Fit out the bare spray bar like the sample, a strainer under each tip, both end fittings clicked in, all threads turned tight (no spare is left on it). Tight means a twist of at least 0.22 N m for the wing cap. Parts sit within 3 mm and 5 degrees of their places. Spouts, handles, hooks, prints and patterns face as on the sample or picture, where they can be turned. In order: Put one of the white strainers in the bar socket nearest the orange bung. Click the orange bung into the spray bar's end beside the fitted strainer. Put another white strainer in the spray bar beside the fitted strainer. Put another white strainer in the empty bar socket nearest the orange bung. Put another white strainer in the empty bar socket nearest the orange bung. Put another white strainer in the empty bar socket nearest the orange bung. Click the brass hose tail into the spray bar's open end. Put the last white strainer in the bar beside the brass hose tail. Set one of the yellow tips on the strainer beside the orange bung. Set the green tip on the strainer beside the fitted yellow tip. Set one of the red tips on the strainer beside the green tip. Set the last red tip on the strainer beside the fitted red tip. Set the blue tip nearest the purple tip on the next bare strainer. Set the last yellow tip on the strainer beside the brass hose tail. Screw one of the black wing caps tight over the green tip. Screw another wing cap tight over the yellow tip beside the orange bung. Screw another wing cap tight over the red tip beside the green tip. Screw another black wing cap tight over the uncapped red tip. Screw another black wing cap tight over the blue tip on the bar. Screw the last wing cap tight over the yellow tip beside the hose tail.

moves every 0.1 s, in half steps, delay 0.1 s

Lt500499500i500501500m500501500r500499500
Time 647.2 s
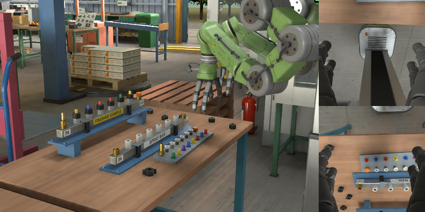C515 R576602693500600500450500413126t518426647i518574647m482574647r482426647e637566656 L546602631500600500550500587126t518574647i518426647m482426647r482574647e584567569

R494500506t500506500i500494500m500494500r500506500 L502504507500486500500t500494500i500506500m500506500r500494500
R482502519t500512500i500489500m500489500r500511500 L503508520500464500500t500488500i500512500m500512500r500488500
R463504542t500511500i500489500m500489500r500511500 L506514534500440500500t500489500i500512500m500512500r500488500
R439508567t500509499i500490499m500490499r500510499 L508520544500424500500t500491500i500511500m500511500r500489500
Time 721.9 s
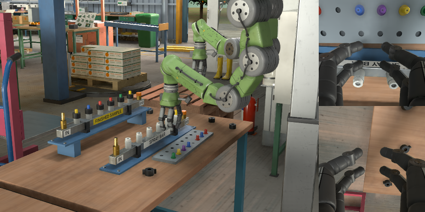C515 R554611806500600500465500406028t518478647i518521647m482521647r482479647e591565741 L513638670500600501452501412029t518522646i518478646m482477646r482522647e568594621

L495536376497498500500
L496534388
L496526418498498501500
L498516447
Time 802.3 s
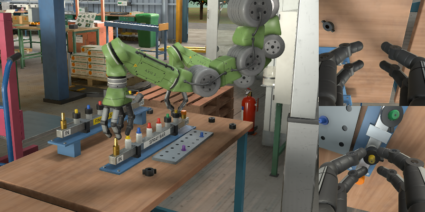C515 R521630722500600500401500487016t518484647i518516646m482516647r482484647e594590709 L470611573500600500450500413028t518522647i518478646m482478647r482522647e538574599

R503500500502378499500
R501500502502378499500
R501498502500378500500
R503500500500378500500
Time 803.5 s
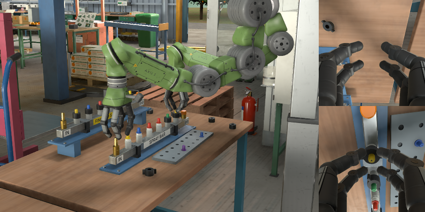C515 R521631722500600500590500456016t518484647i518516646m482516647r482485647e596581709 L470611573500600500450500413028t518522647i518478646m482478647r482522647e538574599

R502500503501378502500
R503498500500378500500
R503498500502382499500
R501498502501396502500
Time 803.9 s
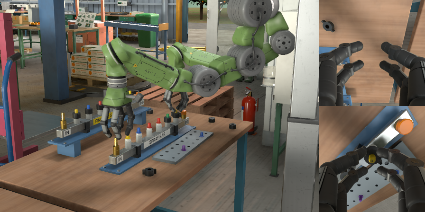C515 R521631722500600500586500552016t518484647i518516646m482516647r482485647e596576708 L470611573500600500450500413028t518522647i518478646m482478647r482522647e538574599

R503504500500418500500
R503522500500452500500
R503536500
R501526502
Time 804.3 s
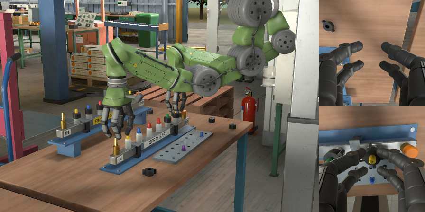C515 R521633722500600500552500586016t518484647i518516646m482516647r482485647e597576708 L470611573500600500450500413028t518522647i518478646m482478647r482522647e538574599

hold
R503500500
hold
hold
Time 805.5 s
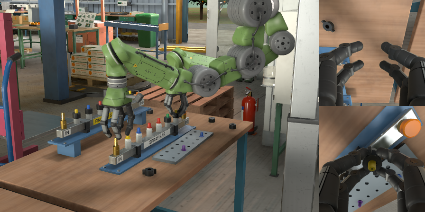C515 R521637722500600500598500522011t518488647i518514646m482513646r482489647e597580708 L470611573500600500450500413028t518522647i518478646m482478647r482522647e538574599

R503500500500614500500m500485494
R503500500498612501500r500515493
R503500500498612501500m500487494
R503500500498612501500
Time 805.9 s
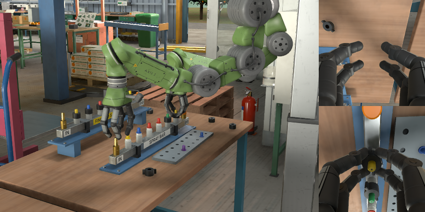C515 R521637722499600500577501436008t519489646i518513646m482511646r482490646e597584708 L470611573500600500450500413028t518522647i518478646m482478647r482522647e538574599

R503500500499612498500
R503498500499612498500
R503498500498612501500
R503498500498614501500
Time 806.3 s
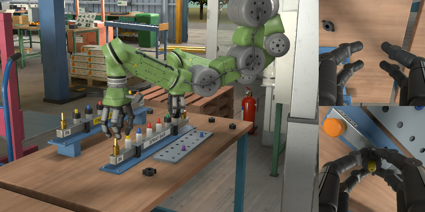C515 R521637723500600500516500401008t519489646i518513646m482511645r482490646e596587709 L470611573500600500450500413028t518522647i518478646m482478647r482522647e538574599

R503498500498612501500
R503498500500612500500
R503498498500608500500
R503498498500590500500
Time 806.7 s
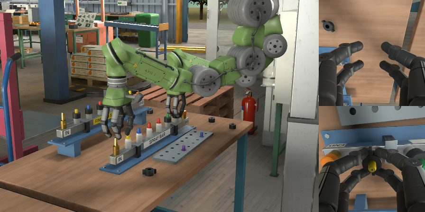C515 R521637723500600500440500420008t519489646i518513646m482511645r482490646e595590709 L470611573500600500450500413028t518522647i518478646m482478647r482522647e538574599

R502498499498570501500
R502498499498554501500
R503498498500546500500
R502498499500544500500
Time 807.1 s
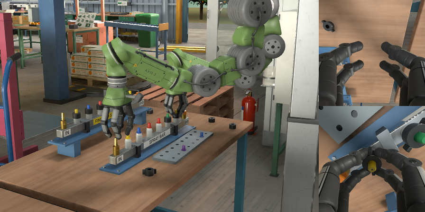C515 R521637723500600500409500458007t519489646i518512645m482511646r482490646e595591709 L470610573500600500450500413028t518522647i518478646m482478647r482522647e538574599

R502498499500544500500
R502498499500544503500
R502498499500546503500
R502498499500546500500i501489495m501486494r501514494
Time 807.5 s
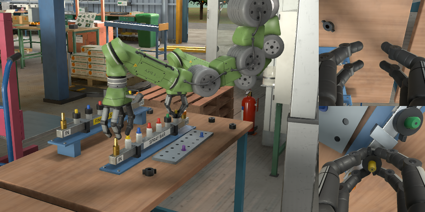C515 R521637723500600500401500489008t519488646i518512645m482512646r482491646e595592709 L470611573500600500450500413028t518522647i518478646m482478647r482522647e538574599

R502498499500546500500
R502498499500546500500i501489495m501485494r501512494
R503498498498544501500
R503498498498536501500t500513495i501490496m501484494r501510495
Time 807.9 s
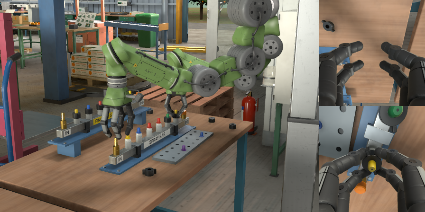C515 R521637723500600500403500523010t518486647i518512645m482514646r482492646e595593709 L470611573500600500450500413028t518522647i518478646m482478647r482522647e538574599

R502498496500526500500
R502498499500490500500
Ri501490496m501482493r501509495
hold
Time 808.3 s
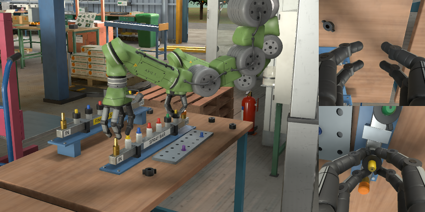C515 R521637723500600500403500523010t518487647i518512646m482514646r482492646e595594709 L470610573500600500450500413028t518522647i518478646m482478647r482522647e538574599

Ri501489496m501483493r501511495
hold
Rt500506498i500494498m500491497r500506498
R503498500t500501500i500499500m500499500r500501500
R503496500t500499500i500501500m500501500r500499500
R503496500t500499500i500502500m500501500r500498500
R503486500t500498499i500502499m500502499r500497499
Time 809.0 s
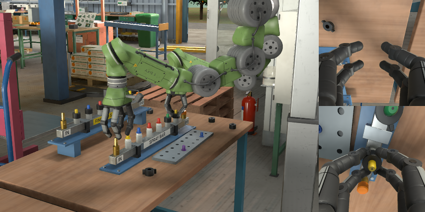C515 R521637723500600500403500523012t518486647i518513646m482515647r482491646e595593709 L470611573500600500450500413028t518522647i518478646m482478647r482522647e538574599

R502470499t500498499i500503499m500502499r500497499
R496456511500488500500t500492500i500509500m500508500r500487500
R485452534499464498500t500492500i500510501m500508500r500486500
R472468559499438498500i500506501m500506500r500490501
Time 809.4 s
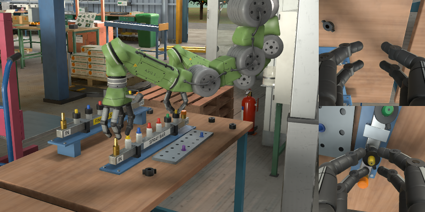C515 R520631724500600500401500517025t518480647i518520646m482520646r482483646e591590710 L470611573500600500450500413028t518522647i518478646m482478647r482522647e538574599

R462494576500420500500
R465516586501410502500
R478524591501406502500
R497526592501406502500
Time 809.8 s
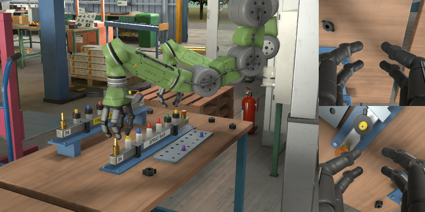C515 R513629738500600499405500468032t518476647i518524647m482524646r482475647e584586715 L470611573500600500450500413028t518522647i518478646m482478647r482522647e538574599

R511526592501406502500
R518526594501406502500
R519526596503406500500
R519528596503406500500
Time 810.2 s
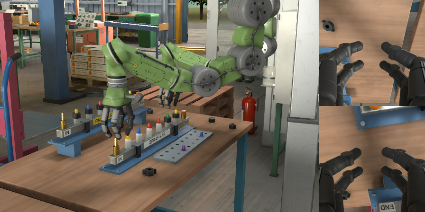C515 R514635757500600499447499415032t518476647i518524647m482524646r482475647e581584722 L470611573500600500450500413028t518522647i518478646m482478647r482522647e538574599

R518528597501406502500
R517526597501406502500
R518526594501406502500
R518526594501406502500
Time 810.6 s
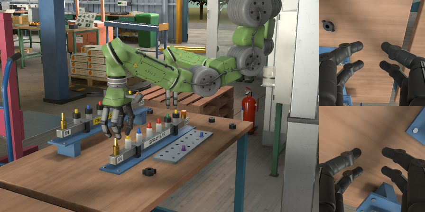C515 R517641777501600499512499401032t518476647i518524647m482524646r482475647e578581731 L470611573500600500450500413028t518522647i518478646m482478647r482522647e538574599

R518526594503406500500
R517522582504420502500
R513516560502440503500
R508508534501464502500
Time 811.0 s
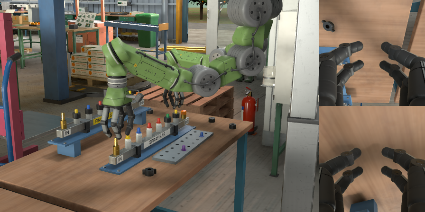C515 R521646796501600499569499428032t518476647i518524647m482524646r482475647e575576742 L470610573500600500450500413028t518522647i518478646m482478647r482522647e538574599

R505502514503484500500
hold
hold
hold
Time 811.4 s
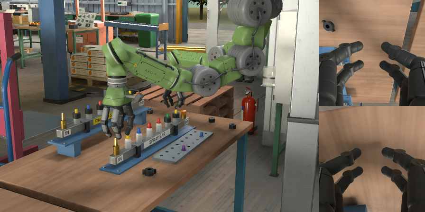C515 R522648801500600500581500441032t518476647i518524647m482524646r482475647e574575745 L470610573500600500450500413028t518522647i518478646m482478647r482522647e538574599

hold
hold
R500498497
R500498497
hold
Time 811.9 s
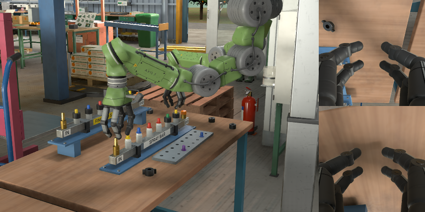C515 R521648801500600500580500441032t518476647i518524647m482524646r482475647e574575745 L470610573500600500450500413028t518522647i518478646m482478647r482522647e538574599

hold
B503500500
B512501500
B524502501
R496502501499500498500 B535503501
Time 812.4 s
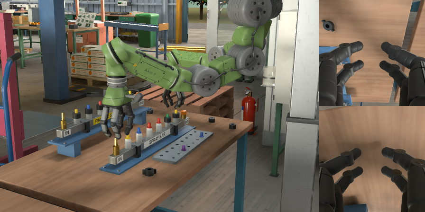C515 R519647802499600500580501440032t518476647i518524647m482524646r482475647e569575746 L468610574499600500450500413028t518522647i518478646m482478647r482522647e533574600

B543504501
B547504501
B545504501
B539503501
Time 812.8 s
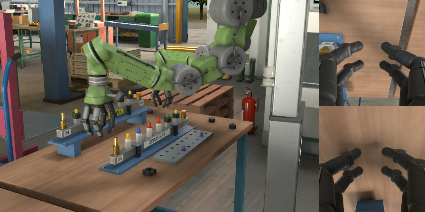C515 R500648806501600500581499441032t518476647i518524647m482524646r482475647e551574751 L449611578500600500451500413028t518522647i518478646m482478647r482522647e515574604

B530503500
B518502500
hold
hold
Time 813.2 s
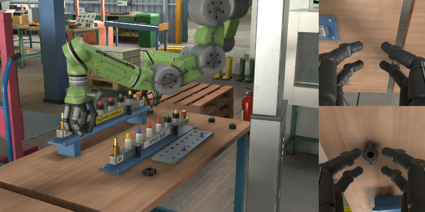C515 R489648809501600500581499441032t518476647i518524647m482524646r482475647e543575753 L438611581500600500451500413028t518522647i518478646m482478647r482522647e508574607

hold
hold
hold
hold
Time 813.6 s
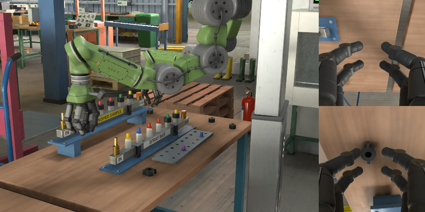C515 R491647808500600500581500441032t518476647i518524647m482524646r482475647e543575753 L440610580500600500451500413028t518522647i518478646m482478647r482522647e508574606

hold
hold
hold
hold
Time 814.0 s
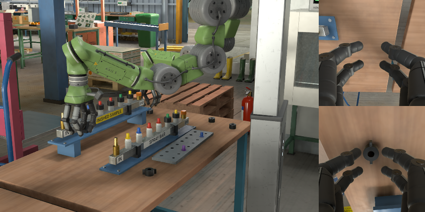C515 R489648809500600500581499441032t518476647i518524647m482524646r482475647e542575753 L439611581500600500451500413028t518522647i518478646m482478647r482522647e507574606

R501504502
R496512505501498502500
R495510504
R498502501
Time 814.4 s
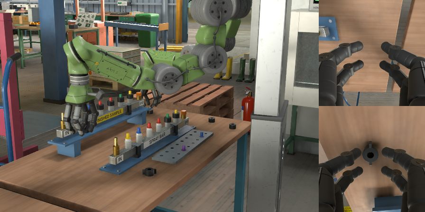C515 R490649809500600500581500441032t518476647i518524647m482524646r482475647e542575754 L439610581500600500451500413028t518522647i518478646m482478647r482522647e507574606

hold
hold
hold
hold
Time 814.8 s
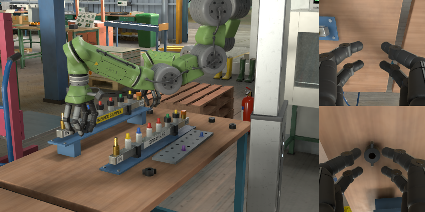C515 R489649809500600500581500442032t518476647i518524647m482524646r482475647e542575754 L439610581500600500451500413028t518522647i518478646m482478647r482522647e507574606

R500516500t500505500i500495500m500496500r500505500
R500532500
R502534499t500505500i500495500m500496500r500505500
R503524500500500500500t500505500i500495500m500496500r500505500
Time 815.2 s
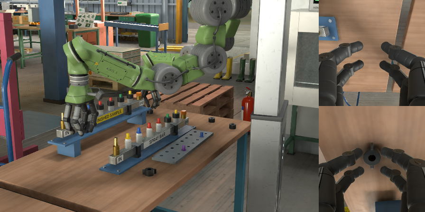C515 R489653809500600500581500442025t518479647i518521647m482522646r482479647e541575754 L439610581500600500451500413028t518522647i518478646m482478647r482522647e507574606

R503514500t500505500i500495500m500496500r500505500
Rt500505500i500495500m500496500r500505500
Rt500505500i500495500m500496500r500506500
Rt500505500i500495500m500496500r500506500
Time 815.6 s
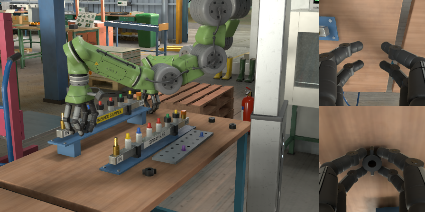C515 R489657810500600500581500442014t518485647i518515647m482517646r482484647e541575755 L439610581500600500451500413028t518522647i518478646m482478647r482522647e507574606

Rt500505500i500495500m500496500r500501500
Rt500499500i500494499m500501500
Ri500493499m500501500
Ri500493499
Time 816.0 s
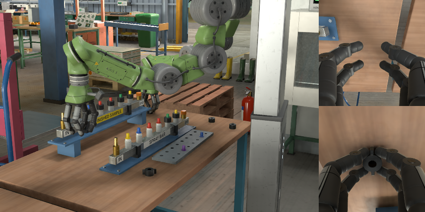C515 R489656810500600500581500442009t518488647i518513648m482515647r482486647e541575755 L439610581500600500451500413028t518522647i518478646m482478647r482522647e507574606

Ri500493499r500501499
Rt500504499i500495498m500496499r500506498
Rt500508497i500490495m500490496r500513495
R502498499t500512495i500484492m500485494r500519493
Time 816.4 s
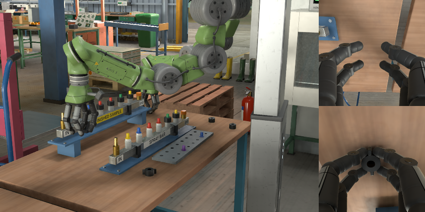C515 R489656810500600500581500442008t518486647i518510648m482516647r482484647e541575755 L439610581500600500451500413028t518522647i518478646m482478647r482522647e507574606

R502496499t500512495i500482491m500485494r500519492
R502490499t500509496i500484492m500489496r500515494
R502478496t500507497i500486494m500492497r500512495
R502462489500496500500i500487494
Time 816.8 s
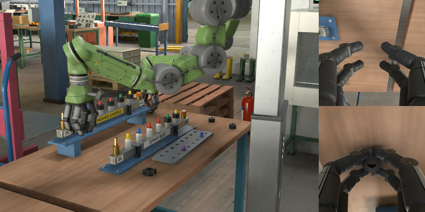C515 R489655809500600500581500442004t519490646i518509647m482512645r482488646e541575754 L439610581500600500451500413028t518522647i518478646m482478647r482522647e507574606

R497440465500488500500
R493420440500478500500i500485493m500491496r500513495
R490406420500472500500t499508497i500483493m500489496r500514494
R490398413499470498500t499509496i500482491m500487495r500516493
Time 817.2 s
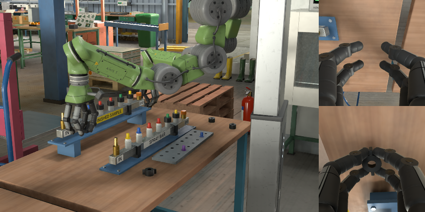C515 R488644803500600501586501448004t519490646i518510647m482512645r482488646e544576749 L439610581500600500451500413028t518522647i518478646m482478647r482522647e507574606

R489398411499468498500t499510496i500481491r500517493
R486402411499468498500
R485418399498464497500
R484436388496460498500
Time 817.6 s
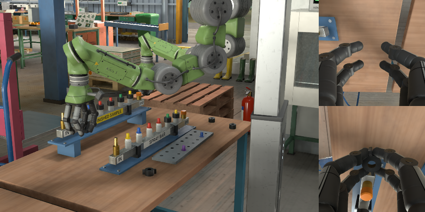C515 R485623785499600501595501469003t519490646i518509647m482512645r482488646e547573738 L439611581500600500451500413028t518522647i518478646m482478647r482522647e507574606

R483460376497456500500
R484480370499454498500
R494496368499452498500
R505506369499452498500
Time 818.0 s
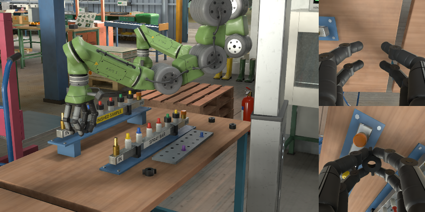C515 R481614760500600501600500499003t518490646i518509647m482512645r482488646e550570728 L439611581500600500451500413028t518522647i518478646m482478647r482522647e507574606

R524516371497452500500
R540522373497452500500
R549524374497452500500
R550524376497452500500
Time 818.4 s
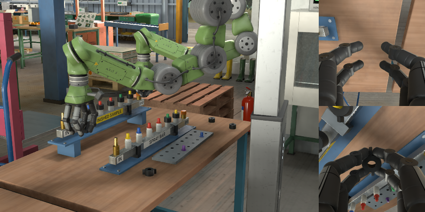C515 R485617733500600501595500533003t518490646i518509647m482512645r482488646e559573718 L439611581500600500451500413028t518522647i518478646m482478647r482522647e507574606

R550524376499452498500
R548526377499454498500
R545526382497456500500
R541522395497460500500
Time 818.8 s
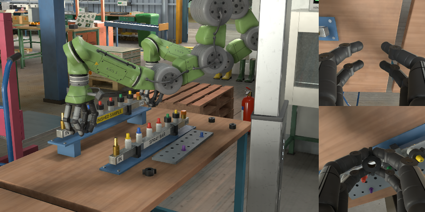C515 R495621706500600501578499562003t518490646i518509647m482512645r482488646e570576713 L439611581500600500451500413028t518522647i518478646m482478647r482522647e507574606

R533516423497470500500
R523510451497482500500
R512506476497492500500
Rt500507497i500487494m500492497r500512495
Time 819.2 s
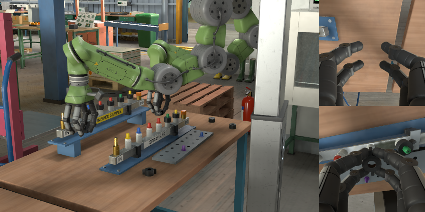C515 R501625689500600501562500578003t518490646i518509647m482512645r482488646e574578712 L439611581500600500451500413028t518522647i518478646m482478647r482522647e507574606

hold
Ri500486494
hold
hold
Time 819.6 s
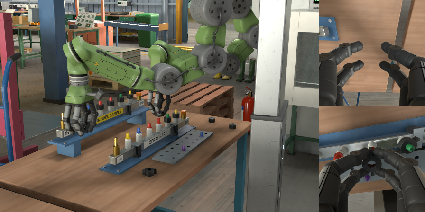C515 R501625688500600500562500579004t519490646i518510647m482512646r482488647e574578712 L439611581500600500451500413028t518522647i518478646m482478647r482522647e507574606

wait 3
R502508503
R502516503
R502522503
R504528502
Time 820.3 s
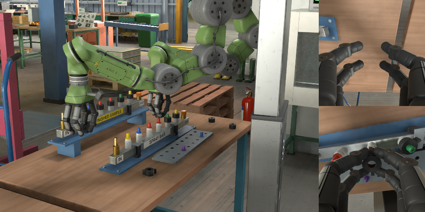C515 R501628689500600500562500579004t519490646i518510647m482512646r482488647e574579712 L439611581500600500451500413028t518522647i518478646m482478647r482522647e507574606

R503530500
R503528500
R501526502
R503522500500502500500
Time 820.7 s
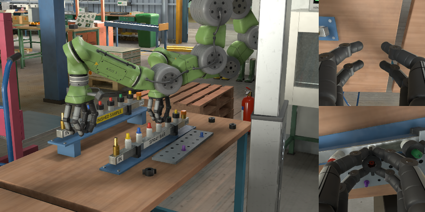C515 R501633689500600500562500579004t519490646i518510647m482512646r482488647e574581712 L439611581500600500451500413028t518522647i518478646m482478647r482522647e507574606

R503512500500522500500
R504504499500546500500e500502500
R504504499500574500500t499508496i500483492m500490496r500512495
R504504499500598500500t499510496i500482491m500488495r500514494
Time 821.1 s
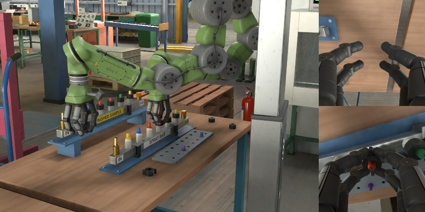C515 R501636689500600500573500568004t519490646i518510647m482511645r482489646e574582712 L439611581500600500451500413028t518522647i518478646m482478647r482522647e507574606

R504504499499608498500i501481491r501515494
R504504499499612498500
R504504499500612500500
R502504499500612500500
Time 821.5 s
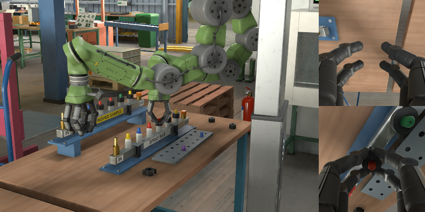C515 R501636689500600500600500501004t519490646i518509647m482511645r482489646e574585712 L439611581500600500451500413028t518522647i518478646m482478647r482522647e507574606

R502504499497610500500
R503504500497610500500
R503504500500612500500
R502504499500612500500
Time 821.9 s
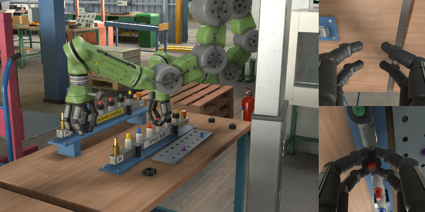C515 R501636689500600500571500430004t519490646i518509647m482511645r482489646e574588712 L439610581500600500451500413028t518522647i518478646m482478647r482522647e507574606

R503504500500612500500
R503502500499612498500
R503504500499610498500
R503504500498612501500
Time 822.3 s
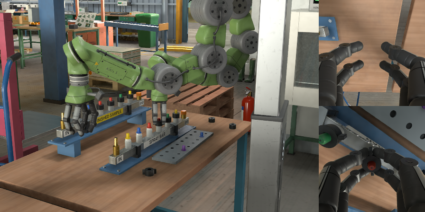C515 R501636688500600500488500401003t519490646i518509646m482511645r482489646e572592712 L439611581500600500451500413028t518522647i518478646m482478647r482522647e507574606

R504502502500612500500
R503502500500612500500
R503504500500610500500
R504502502498612501500
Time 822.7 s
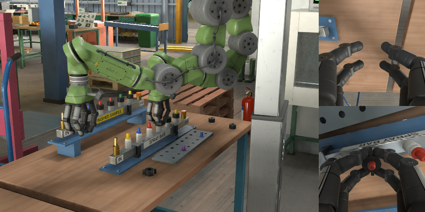C515 R501636688500600500427500431003t519490646i518509646m482511645r482489646e572594712 L439611581500600500451500413028t518522647i518478646m482478647r482522647e507574606

R504502502498612501500
R503502500500608500500
R503502500500590500500
R504502502500566500500
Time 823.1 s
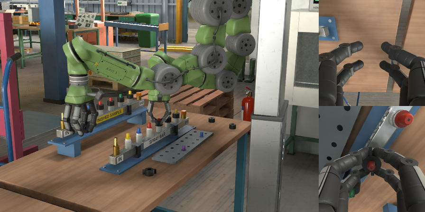C515 R501636689500600500400500503003t519490646i518509647m482511645r482489646e572596711 L439611581500600500451500413028t518522647i518478646m482478647r482522647e507574606

R504502502500536500500
hold
hold
Rt499508497i501486494m501492497r501511496
